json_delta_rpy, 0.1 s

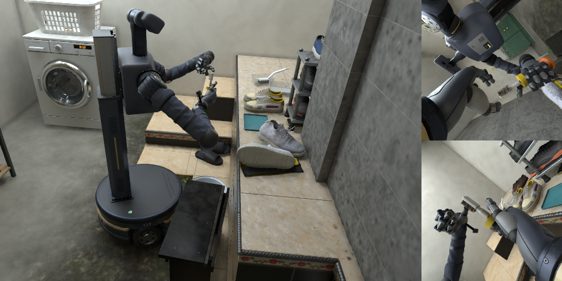R 429 83 854, 2 99 12, 99 -3 12, 0, tips 67 95 77, 21 55 94, 5 46 87, -12 45 82, -29 48 76. L 442 106 955, 16 -99 -2, 99 16 -2, 50, tips 15 -14 124, 23 -79 125, 6 -79 125, -10 -40 66, -22 -39 60. Base. Camera -134 -1538 1564, 30 79 -53, 95 -32 6

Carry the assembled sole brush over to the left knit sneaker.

{"base": {"forward": 0.0, "left": 0.0, "turn_left": 0.3}}
